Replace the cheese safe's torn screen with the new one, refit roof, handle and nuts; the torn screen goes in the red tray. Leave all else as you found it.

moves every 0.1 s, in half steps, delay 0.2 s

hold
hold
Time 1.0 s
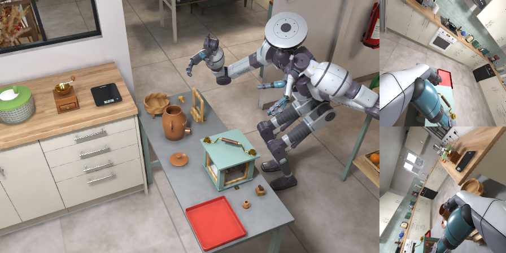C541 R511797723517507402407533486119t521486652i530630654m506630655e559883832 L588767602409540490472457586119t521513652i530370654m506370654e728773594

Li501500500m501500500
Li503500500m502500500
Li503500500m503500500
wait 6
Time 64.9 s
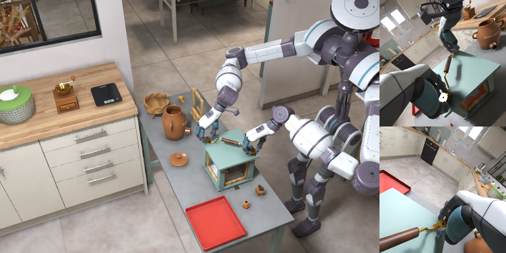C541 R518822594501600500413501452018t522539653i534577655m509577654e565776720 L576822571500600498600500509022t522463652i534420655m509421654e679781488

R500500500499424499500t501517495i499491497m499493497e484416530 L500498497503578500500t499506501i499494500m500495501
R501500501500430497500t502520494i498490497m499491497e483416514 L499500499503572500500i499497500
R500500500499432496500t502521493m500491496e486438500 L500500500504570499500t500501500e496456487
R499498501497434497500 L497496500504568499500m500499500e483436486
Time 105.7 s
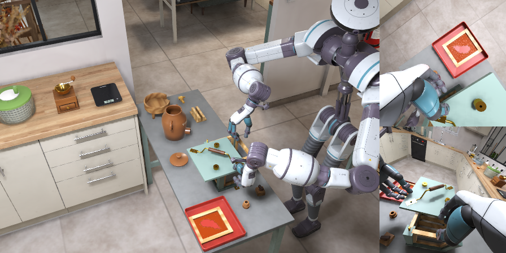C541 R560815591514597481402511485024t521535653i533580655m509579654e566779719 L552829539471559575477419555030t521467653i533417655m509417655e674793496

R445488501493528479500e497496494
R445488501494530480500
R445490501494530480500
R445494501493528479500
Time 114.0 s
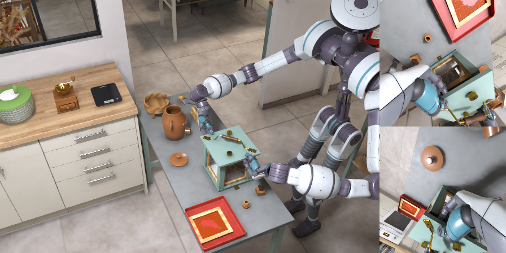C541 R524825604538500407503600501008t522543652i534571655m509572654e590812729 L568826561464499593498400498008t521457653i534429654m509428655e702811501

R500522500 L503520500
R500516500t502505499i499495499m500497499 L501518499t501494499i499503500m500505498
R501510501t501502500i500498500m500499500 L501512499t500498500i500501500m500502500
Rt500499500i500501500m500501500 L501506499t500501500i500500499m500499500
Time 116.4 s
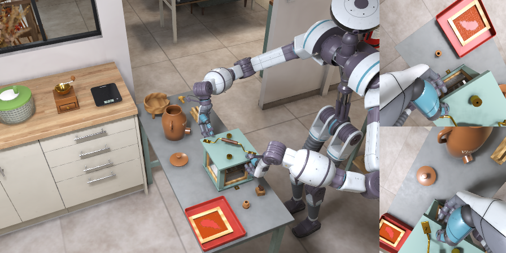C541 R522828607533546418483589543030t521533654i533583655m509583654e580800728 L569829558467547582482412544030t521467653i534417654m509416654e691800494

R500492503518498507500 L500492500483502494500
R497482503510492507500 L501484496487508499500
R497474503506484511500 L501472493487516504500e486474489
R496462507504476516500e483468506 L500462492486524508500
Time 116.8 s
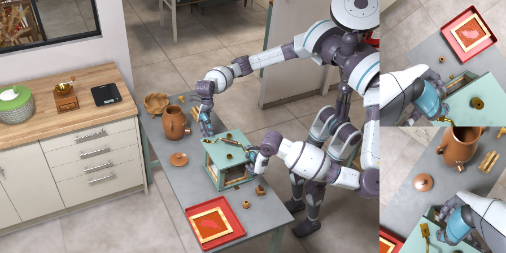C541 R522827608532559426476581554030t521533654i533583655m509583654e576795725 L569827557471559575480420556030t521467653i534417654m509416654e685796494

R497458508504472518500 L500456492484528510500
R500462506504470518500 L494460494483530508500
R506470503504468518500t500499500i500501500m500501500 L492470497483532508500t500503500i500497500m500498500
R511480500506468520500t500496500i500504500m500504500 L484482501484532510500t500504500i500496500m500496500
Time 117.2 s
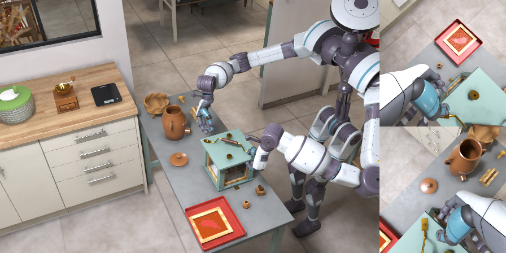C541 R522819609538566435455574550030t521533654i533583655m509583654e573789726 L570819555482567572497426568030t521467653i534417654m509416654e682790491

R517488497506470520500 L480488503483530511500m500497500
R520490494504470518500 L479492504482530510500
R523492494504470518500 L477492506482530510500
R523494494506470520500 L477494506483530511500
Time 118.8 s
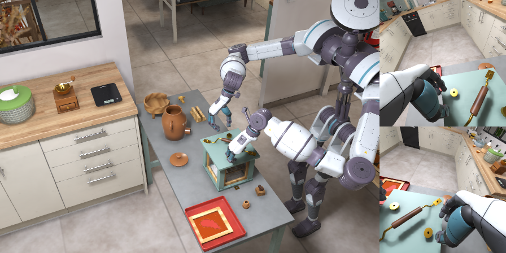C541 R539813608528594483404526487038t521529654i533587655m509587654e571780732 L553814557509594532578474557037t521471653i534413654m509413654e665780493

R523498494504470518500 L482498510483530511500
R521500490504470518500 L483500514484530510500
R518502485504470518500e497490500 L486500517484530510500
R517504480506470520500 L489504523483530511500
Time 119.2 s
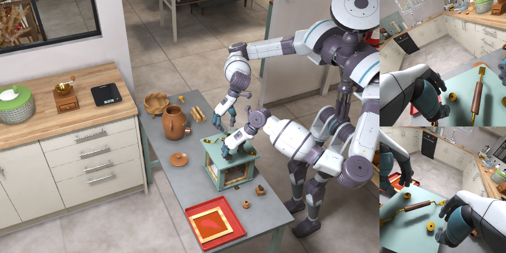C541 R544813607515599493408512463038t521529654i533587655m509587654e571778734 L548814559506599515592488537037t521471653i534413654m509413654e662778493

R514504477504472518500 L491506525483530511500
R513506479503476514500 L494510523487524507500
R509506486503482508500 L496506516491516506500
R503502492501490504500 L497502508496508504500
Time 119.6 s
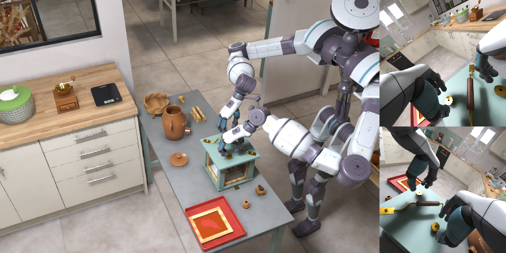C541 R547814603504600499416502446038t521529654i533587655m509587654e570777733 L546815563502600503598498519037t521471653i534413654m509413654e661777494

hold
hold
hold
R500514500 L500514497499500499500
R500526500501500501500 L499528496499502499500
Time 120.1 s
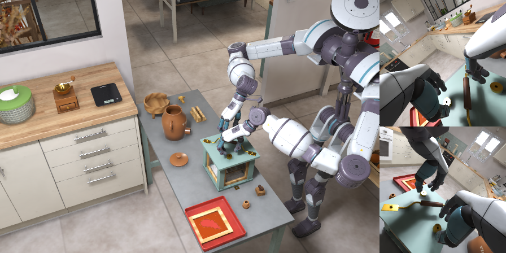C541 R547814601501600500419500441038t521529654i533587655m509587654e570777732 L546815564500600501599500514037t521471653i534413654m509413654e661778494

R500530500 L499532496499502499500e503506500
R499524499 L499524496e501502499
R500522500 L499520499499500501500
R501520499 L501520501
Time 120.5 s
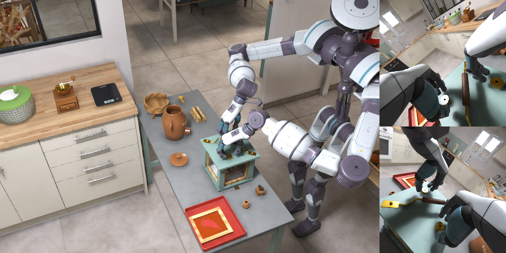C541 R547819601500600500419500441038t521529654i533587655m509587654e571780732 L546820564501600499599500513037t521471653i534413654m509413654e661779495

R500510500 L501512501
hold
hold
Rt500504500i500498500m500499500 Lt500499500m500501500
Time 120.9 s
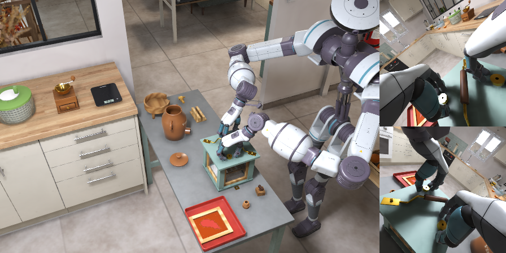C541 R547823601500600500419500441038t521529654i533587655m509587654e571781732 L546824564500600499599500513037t521471653i534413654m509413654e662780495

Rt500507500i500494500m500495500 Lt500495500i500504500m500505500
Rt500510500i500491500m500492500 Lt500492500i500508500m500508500
R500500500t500506500i500489500m500490500 Lt500490500i500510500m500510500
Rt500505500i500494500m500495500 Lt501500500i499500500m500501500
Rt500500499i500499500 Lt501493498i499502499m500503498
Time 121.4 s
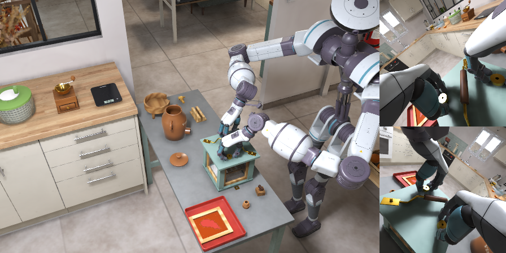C541 R547823601500600500419500441023t521537654i534580655m509581654e571781732 L546824564500600499599500513025t521465653i534419654m509419654e662780495

Rt501510497i499496498m500498498 Lt502485496i499506498m499506497
Rt502519494i499491497m500493497 Lt502478493i499511497m499511496
R500498500t503525492i498488496m499490496 L500496500t501481494
R497484500 L501482501i499510497
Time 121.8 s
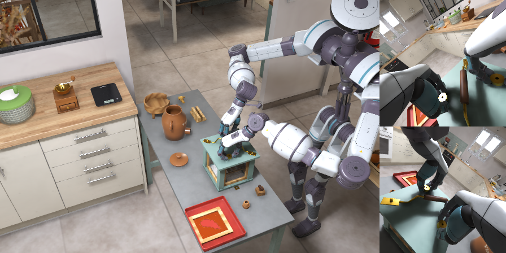C541 R547823601500600500419500441018t521539653i534577655m509578654e571781732 L546824564500600499599500513018t522460652i533421654m509422653e662780495

R492470500500502500500t502522493i498488496 L508470500
R473470501500508500500e490480493 L528472497500496500500
R453484501500514500500e490484487 L550484499500494500500
R438492497500518500500e492492483 L565492500500494500500
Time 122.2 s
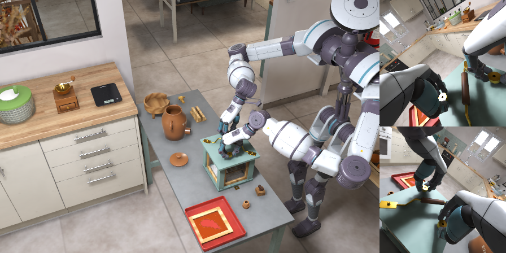C541 R544818601500600500418500443017t521540653i534577655m508577654e570779732 L548819563500600499599500514017t522460652i534421654m509423654e663778493

R432496494500518500500e492498477 L569496502501494499500
R436500490501518501500e490500473 L564500507501494499500
R444502486500516503500e489502469 L558504516499494499500
R448502479500514503500e489502463 L552504521499494499500
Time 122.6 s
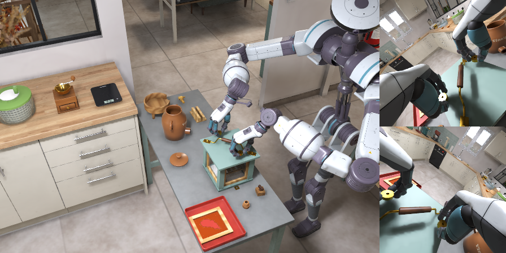C541 R532817601501600500412501453017t521540653i534577655m508578654e569778728 L561818564500600499598501518017t522460652i534421654m509423654e670778490

R452502474500512503500e489500460 L547502527
R461500474499510501500 L539504526501496499500
R469502480500510500500 L532504519
R482502487 L518502510
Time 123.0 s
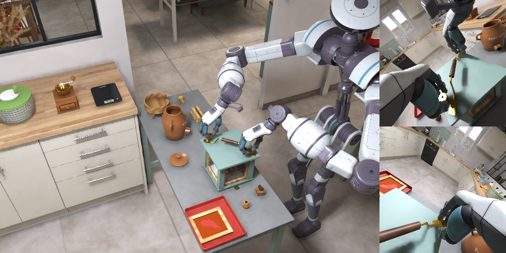C541 R521817596500600500407500462017t521540653i534577655m508578654e566778720 L572818569499600499598501521017t522460652i534421654m509423654e675779489

hold
L500500503
hold
hold
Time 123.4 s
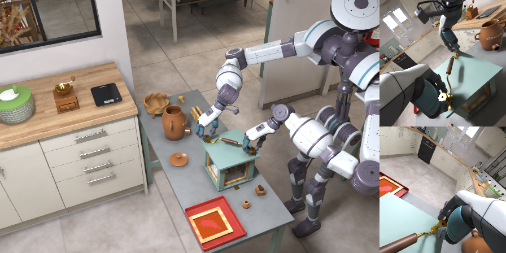C541 R518818594500600501406500465017t521540653i534577655m508578654e565778716 L575819570500600499597500523017t522460652i534421654m509423654e676781489

hold
R503504500 L503504500
R506506500 L503506503
R504510501 L503510503
R501510501 L501510501
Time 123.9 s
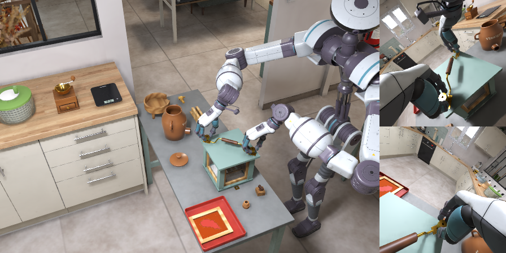C541 R518818594500600500406500465017t521540653i534577655m508578654e565779716 L576819571500600499597500523017t522460652i534421654m509423654e676781489

L500508500
R500502500
hold
hold
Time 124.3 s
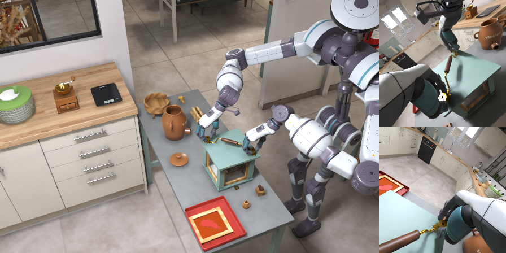C541 R519820594500600500406500465017t521540653i534577655m508578654e566779716 L576821571500600499597500522017t522460652i534421654m509423654e676782489

R500504500 L500504500499498499500
R501508499 L501508499499496499500
R501506499500496500500 L500506500500500500500
R501502499500486500500 L500502500500512500500
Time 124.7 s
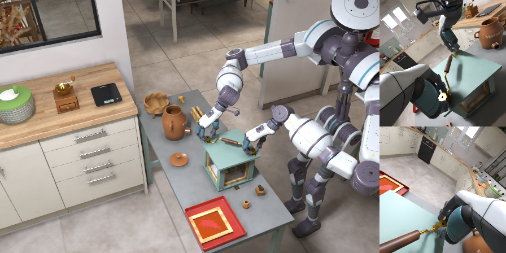C541 R519820594500600500406500465017t521540653i534577655m508578654e566780716 L576822571501600499597500523017t522460652i534421654m509423654e676782489

R501500499499456499500e501482533 L501500499500544500500e528470478
R501500499499426499500e493442552 L501500499501576499500
R503500500499416499500e484408549 L501500499501584499500
R503500500499422499500e481404532 L501500499501576499500
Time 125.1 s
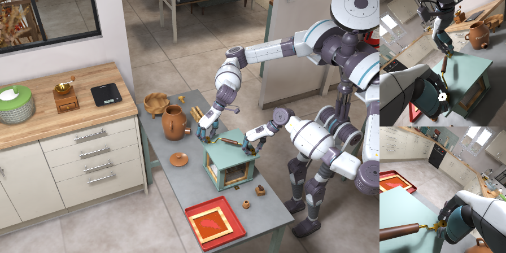C541 R518821594500600501417500445016t523540653i534577654m508577654e566778720 L576822571501600498600499501017t522460652i534422654m508423653e679779487

R503502500497430497500e483414514 L501500499503570500500
R499502501499432496500t495520493m501489496e483428500 L501500499503568500500e496454487
R497500503499434499500 L500500500503566500500e480436486
R499500501499436499500 L500500500501564499500e472450494
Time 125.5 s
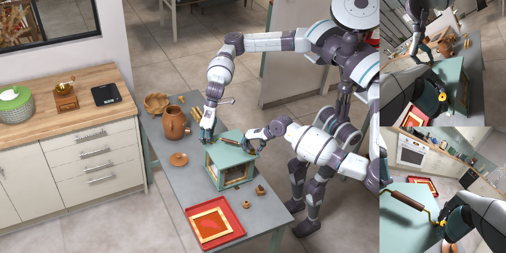C541 R519821594500600501460500408014t528541653i534574654m507578654e562759727 L576822571500600498585499447017t522460652i534422654m508423654e684771483

R496500501500436497500t492520493i499494498m500488495 L500500500500564497500
R493500501500432497500 L500500500500568497500
R494500500501424499500t488518493e490520439 L500500500500574497500
R492498500500418500500 L500500500500580497500
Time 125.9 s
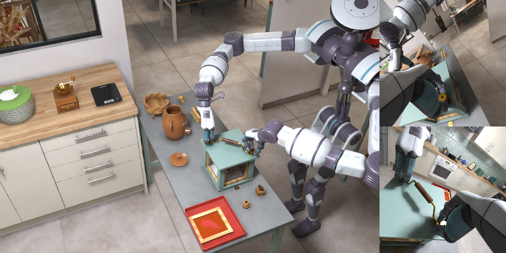C541 R519821594500600500515500401010t530544652i533570653m509578654e560758720 L576822570499600499543499410017t521460652i534422654m508422654e677762482

R490498499501408499500t486515494i499498499m500487494e486506398 L501502501500592497500e422508535
R489498497501400499500t492516494i499496499m500489496e486496375 L500502503499602496500
R487496496503394500500e491486360 L500502503499608496500
R489496494503390500500e496480351 L500502503499610496500
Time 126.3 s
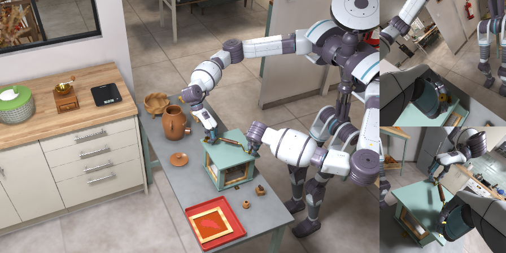C541 R519821595500600499573499432001t535551650i532569652m509577654e557760702 L575822571498600500477499403017t520461652i533423653m508423653e661764489

R493496493503388500500i499494498m499489496e502474354 L501502504497610497500
R494496491504394501500t487507498i499493498e508474371 L501502504497604497500t502485496i499506499m500506498
R494496491504430501500t486504499e509480412 L501502501497570497500t500494499i500502500m500501500e445482538
R494498491506470500500t485500501m500492497e504490453 L501502501496530499500t499499500i500499500m500499500e473480515
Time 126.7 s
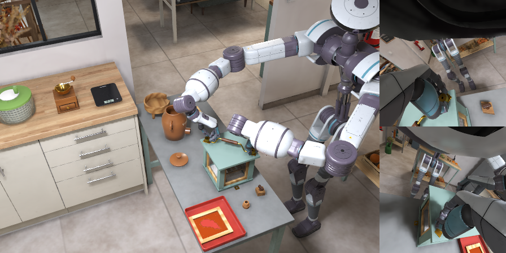C541 R519821595501600498600499497000t539559646i533572653m509575654e557757681 L575822571499600501419500442017t522462652i533424653m508425653e646763498

R494498491504494501500t485495503i499492498m500494498e503496477 L501502501496504499500t498499499m500498500e489480503
R496502490504512501500t485492504i500494499m500495499 L500504500499488499500t499499499i500499500m500498500e500484494
R496504490503550503500t484490504i500495499m500497499 L499502499499448499500t499498499i500498500m500498500
R497506492501588501500t484488505i500496499e493522583 L500504497499410499500t499500499i500496500m500496500
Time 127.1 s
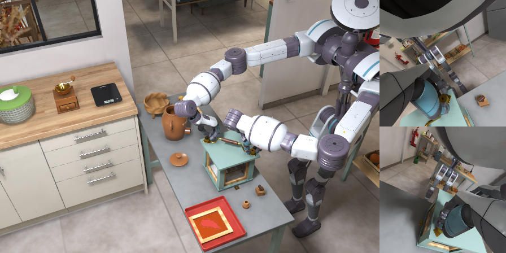C541 R519820595501600499598499517000t538561647i533573654m509574654e558754671 L575822571500600501409500459022t522466653i534423653m508423653e639759503

R497508494500606500500t484487505i500497499m500497498e494524613 L500502494500394500500t500501499i500496500m500496500
R497508494499608499500t484487504i500498499e501524623 L500498492501394501500i500498500
R497508494497606500500t485488504i500499500e506522629 L501498493501394501500e601510445
R496510496497606500500t486490503i500501500m500497499e512514626 L497498494501394501500
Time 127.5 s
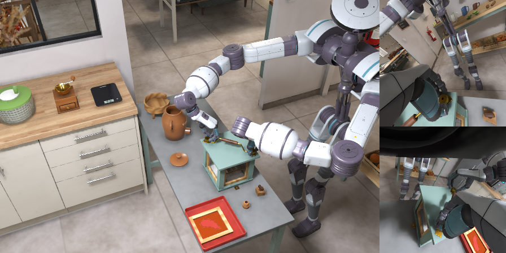C541 R519820594500600502584500446000t536554649i534571654m509577655e557758693 L576822571500600499460499408028t520467652i534419654m508419653e655760492

R494512497497598500500t487494502e514496610 L499502496501404501500t501501501i500498501m500498501
R493510499496584501500t488498501i500499500m500496499e512480592 L497498497501416504500i500497501m500497501
R494514500496578501500t490502499m500495498e511478574 L497500497503422503500t500502501
R493514501497572500500t491507498i499496499m499493497e510478558 L496500499503428503500
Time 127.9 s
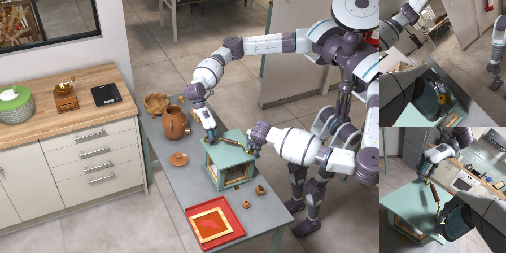C541 R519819594500600501528501404009t531545652i534572654m509578655e559755715 L576822571501600498531498405030t521468652i534417654m508417654e673759483

R493512501497564500500t492507498i499498499 L496498499500436503500i500499500m501499500e538498487
R493512501499560501500t494508498 L497500500500440503500e533524496
R494512503499560501500t495511497i500498499m499491497e508504525 L497500500500440503500i500499500e528550503
R494512503500564503500t495513496i500496499m499489496e511542520 L497500500500438500500e523570511
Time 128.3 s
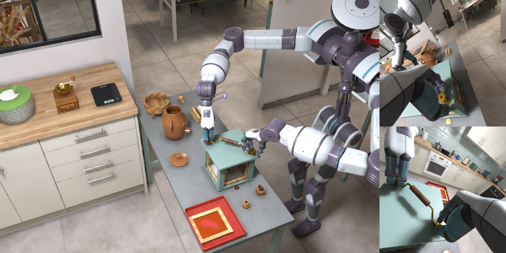C541 R519819593501600500479501402010t529544653i533570654m509579655e560749724 L576822571501600499572499431033t521469653i534416655m509415654e681759480

R493512504501566501500e513568510 L497500500499434501500e514578517
R493510504501568501500m500489496e514580497 L494498500497432503500i500501500m500501500
R494510506500576503500t495509497i500500499e517600480 L496498501499424501500t500496500i500505500m500504500
R493510507500588503500t495507498i500501500m500490496e519606459 L496496501499414501500t500493500i500508500m500508500e463550531
